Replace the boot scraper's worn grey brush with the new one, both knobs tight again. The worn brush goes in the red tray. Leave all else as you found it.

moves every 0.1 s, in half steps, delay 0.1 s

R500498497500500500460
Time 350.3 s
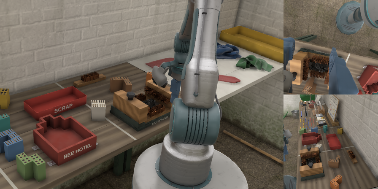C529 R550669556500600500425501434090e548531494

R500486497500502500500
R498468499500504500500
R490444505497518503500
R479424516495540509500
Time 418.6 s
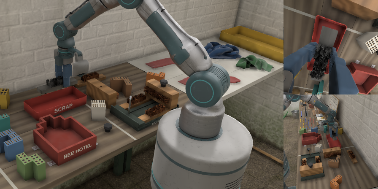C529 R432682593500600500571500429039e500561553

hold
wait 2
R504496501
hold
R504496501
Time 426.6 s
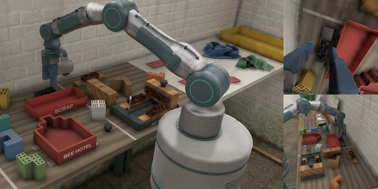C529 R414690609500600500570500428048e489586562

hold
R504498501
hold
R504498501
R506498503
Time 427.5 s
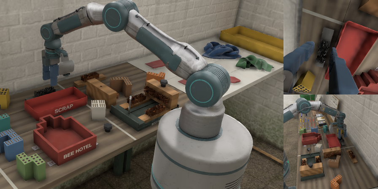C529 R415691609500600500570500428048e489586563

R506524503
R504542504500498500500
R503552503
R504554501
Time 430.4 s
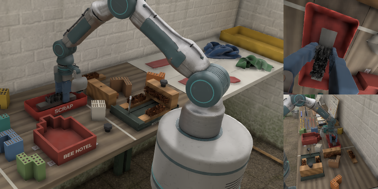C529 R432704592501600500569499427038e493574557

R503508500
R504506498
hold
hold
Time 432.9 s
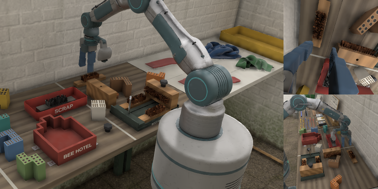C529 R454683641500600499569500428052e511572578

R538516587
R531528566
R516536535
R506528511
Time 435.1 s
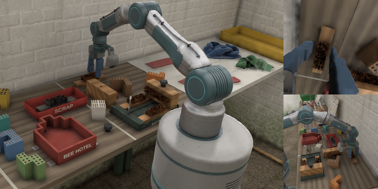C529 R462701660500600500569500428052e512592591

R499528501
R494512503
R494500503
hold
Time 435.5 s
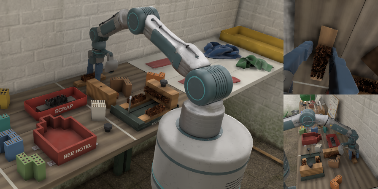C529 R461707661500600500569500428052e511597592

hold
R501498499500500500476
hold
hold
hold
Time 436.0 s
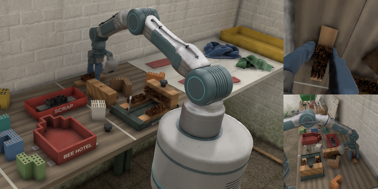C529 R461707661500600500569500428039e511598592

R503494497
R503482497
R501468499
R500460497
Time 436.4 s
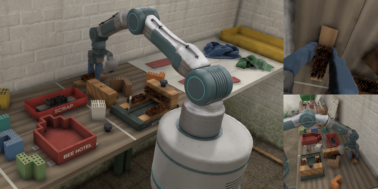C529 R461706661500600500569500428039e511597592

R500462497
R500476497
R503490497
hold
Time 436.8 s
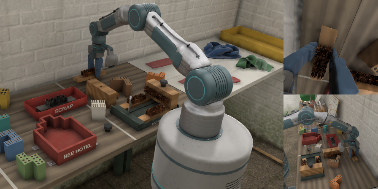C529 R461700661500600500569500428039e512593591

hold
R501476496
R504452493500506500500
R512426479500522500500
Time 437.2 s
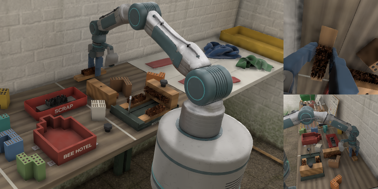C529 R461697661500600500569500428039e512592591

R524414462500540500500
R536420441500566500500
R549438422498588499500
R556460412498602499500
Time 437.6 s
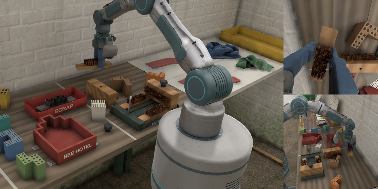C529 R467681652500600501537501407039e517574584

R559472407498608499500
R559480405498610500500
R560482405498612500500
R561482404497612499500
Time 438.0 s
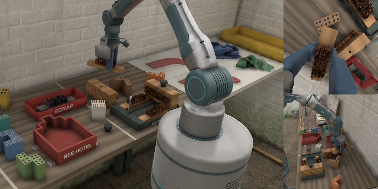C529 R479676633499600501459501409039e525555572

R560480405497612499500
R560480405499612499500
R559480405498612499500
R560482404498612499500
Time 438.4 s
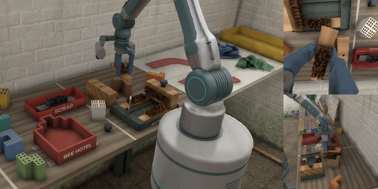C529 R492672613500600501405500469039e533541559

R561482407498612500500
R562482406498612498500
R557486410492604502500
R538504437474570516500
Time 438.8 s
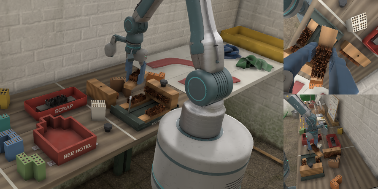C529 R504669593499600500413499549039e543532546

R517522469457536532500
R505530490451518542500
R500526497455508542500
R500520500465502538500
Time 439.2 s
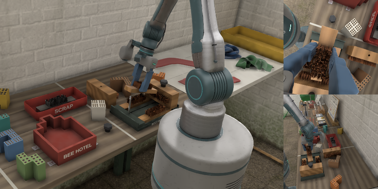C529 R508674586474593473430501571039e548533552

R500510500479500524500
R499502499
hold
R500500497
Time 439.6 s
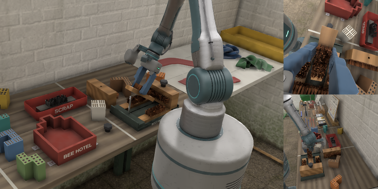C529 R508676586461584462430500571039e550539565

hold
hold
hold
hold
R507512513490502490500
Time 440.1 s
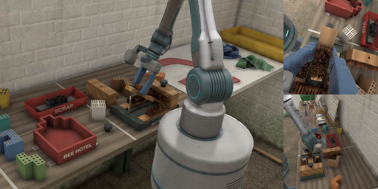C529 R508676586462584462430500571039e550539565

R514528528480502480500
R515538533482500478500
R513536524490498484500
R513530510499498489500
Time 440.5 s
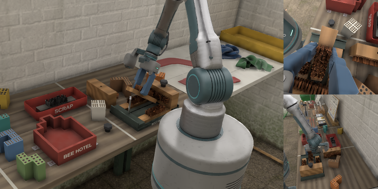C529 R510682591470583453431515571039e547546574

R509526502506498492500
R502518501508498493500
R496510502505500497500
R496504502506500499500
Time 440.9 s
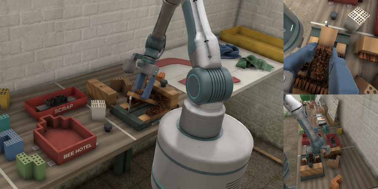C529 R512688593477585454431519570039e545550578

R500502500510500503500
R502504497519498508500
R508506493524496512500
R509510492525496508500
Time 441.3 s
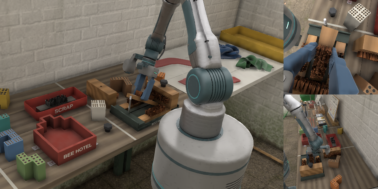C529 R512690593475588460432513572039e545548576

R510516495523498502500
R506518497520498494500
R506520497515498487500
R504520499514500486500
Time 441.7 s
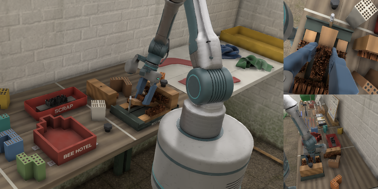C529 R514693592474593475430500572039e545545572

R503518497513500487500
R504508499507500493500
R504502499503500497500
hold
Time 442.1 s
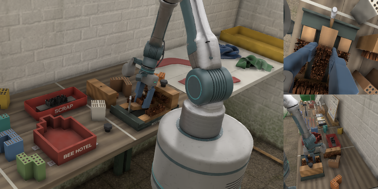C529 R514696592482597484430499572039e541545570

hold
R504506501504500493500
R507514501510500487500
R507516501513500487500
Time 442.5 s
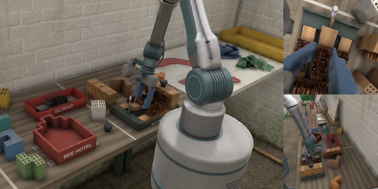C529 R514697592484598485430500572039e540545570

R509512503510500490500
R509508506506500494500
R509504506501500496500
R507502504500498497500
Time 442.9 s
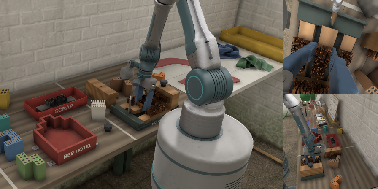C529 R515700593492599493430499572039e537546569

R506502503503498497500
R506502503504500496500
R504504501506498494500
R504504499507498493500
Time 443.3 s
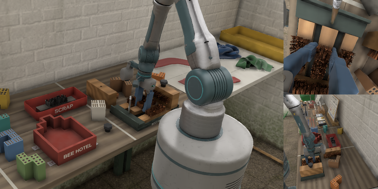C529 R516701593494600495430499572039e536546569

R501504499507498493500
R501502499506500494500
R501502499504500496500
hold
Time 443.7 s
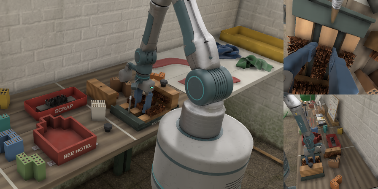C529 R515703593498600499430499572039e533547568

hold
hold
R500498497500500497510
R500498497500500497507
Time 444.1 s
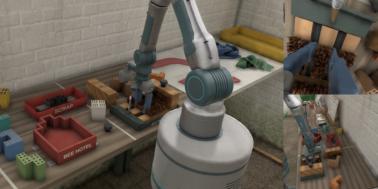C529 R515703593499600500430499572039e533547568

hold
hold
R504488496
R500468500
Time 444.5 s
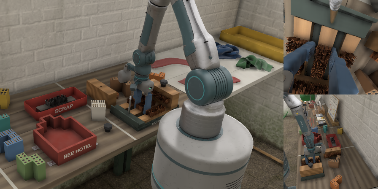C529 R515703593500600500430500572046e532547568

R496440501500496500500
R490412502500492500500
R470410507500474500500
R439428517500444500500
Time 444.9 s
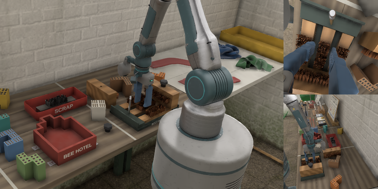C529 R514691594500600500428500570046e537540560

R411454529498420501517
R397472532498410501500
R394482532500406500500
R392484531500404502500
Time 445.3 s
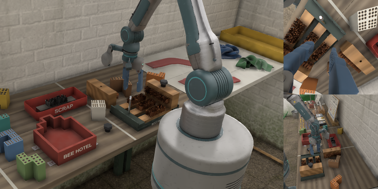C529 R497680599500600500403500525058e534539555

R396482531500406502500
R398482531500408502500
R411484528499418502500
R434488521499438502500
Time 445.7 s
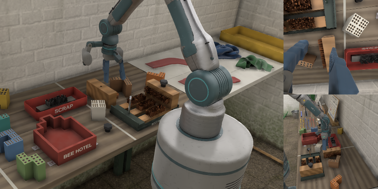C529 R475677606501600500410501456063e523545558

R460490512501462503500
R486494504
R500498500
hold
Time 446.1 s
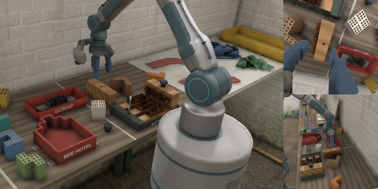C529 R465676609500600500428500430063e519549559

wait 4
R503498500
hold
R503498500
hold
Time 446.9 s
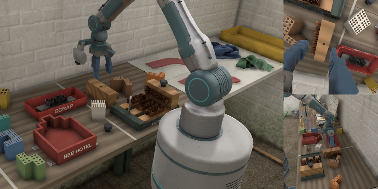C529 R465676610500600500428500431063e519549559

hold
R501512499
R501528499
R503548500
R503558500
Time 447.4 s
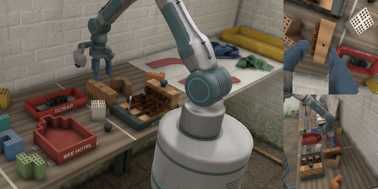C529 R465680610500600500428500431063e518551560

R503560500
R503548500
R506530503
R509512505
